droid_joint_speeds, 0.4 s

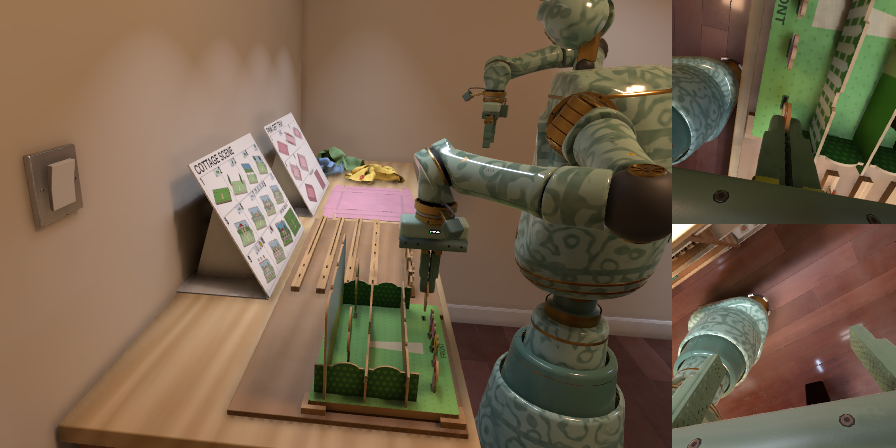R joints 31 121 -19 138 -92 89 -173, 283 -384 231, -1 0 -100, 0 -100 0, 110. L joints 127 107 -126 134 113 -109 -9, 281 432 92, 0 0 -100, 96 29 0, 2. Torso joints 317. Base. Camera 143 1210 461, 35 -88 -32, -92 -39 3

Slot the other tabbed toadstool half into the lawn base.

[0.00, 0.00, 0.00, 0.00, 0.00, 0.00, 0.00, 0.00, -0.22, -0.07, 0.03, -0.05, -0.19, 0.28, -0.12, 1.00, 0.001, 0.000, 0.000, 0.000]
